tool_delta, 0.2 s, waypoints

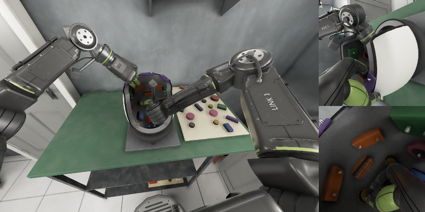R -86 377 431, -75 42 50, 65 37 67, 0, tips 15 41 123, 17 51 124, 6 43 73, -10 40 65, -21 39 58. L -126 253 432, 9 76 64, -85 -28 45, 15, tips 15 -29 124, 23 -59 125, 7 -59 124, -10 -43 56, -22 -42 51. Base. Camera 511, 0 68 73, 100 0 0

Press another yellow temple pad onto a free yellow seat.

R500500508501500501501t502515494i503485493m500500497r500500498l500501498 L501494501500501501486t508447467i496527486m498522486r500501500l500500500 B500500501
